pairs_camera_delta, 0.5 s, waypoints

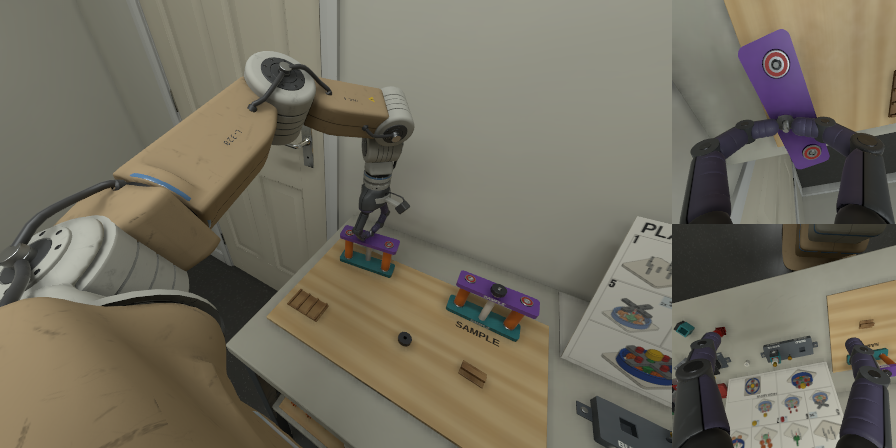R 388 218 111, 0 78 62, -67 -46 58, 126, tips 0 -74 146, 0 74 147. L 88 27 671, 0 78 63, -71 44 -55, 11, tips 0 15 130, 0 -13 130. Base. Head 48 39. Camera 548, 0 -78 -63

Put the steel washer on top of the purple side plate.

R: position x=+0 y=+0 z=+0 rotation rx=+0.1 ry=+0.0 rz=+0.0 | L: position x=+0 y=+1 z=+0 rotation rx=-0.1 ry=+0.6 rz=+0.0 grip=-2 thumb thumb_x=+0 thumb_y=-2 thumb_z=-1 index index_x=+0 index_y=+2 index_z=-1 | base forward=+0 left=+0 turn_left=+0.0
